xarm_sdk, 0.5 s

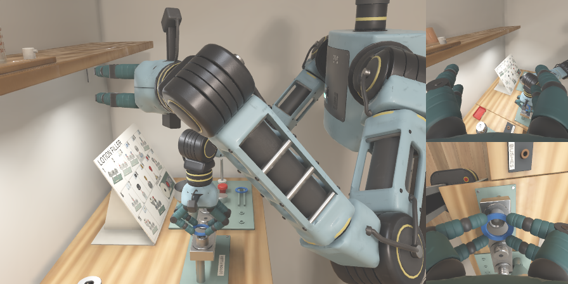R 420 70 141, 0 -1 -100, 100 -9 0, 22, tips 19 -19 109, 19 19 108, -19 20 108, -19 -20 109. L 461 309 533, 48 -87 -10, -88 -48 -9, 112, tips 19 66 131, 19 -66 131, -19 -66 131, -19 66 131. Base. Camera 323 864 619, 8 -95 -30, -100 -7 -3
right.set_servo_cartesian([420.0, 70.4, 140.8, 179.7, 0.3, 84.6])
right.set_gripper_position(171)
right.move_thumb(18.6, -19.5, 108.6)
right.move_index(18.6, 19.2, 108.3)
right.move_middle(-18.6, 20.0, 108.3)
right.move_ring(-18.6, -20.0, 108.8)
left.set_servo_cartesian([460.9, 309.3, 532.6, -138.5, -82.1, -102.7])
left.set_gripper_position(850)
left.move_thumb(18.6, 66.1, 131.0)
left.move_index(18.6, -66.1, 131.0)
left.move_middle(-18.6, -66.1, 131.0)
left.move_ring(-18.6, 66.2, 131.0)
base.move(0.0, 0.0, 0.0)

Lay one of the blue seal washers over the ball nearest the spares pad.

right.set_servo_cartesian([419.4, 72.5, 125.8, 179.7, 0.2, 84.3])
right.set_gripper_position(59)
right.move_thumb(18.6, -15.2, 106.4)
right.move_index(18.6, 13.7, 105.3)
right.move_middle(-18.6, 13.6, 104.6)
right.move_ring(-18.6, -11.7, 103.4)
left.set_servo_cartesian([461.2, 310.2, 532.4, -138.1, -82.0, -103.1])
base.move(-0.1, 0.0, 0.0)
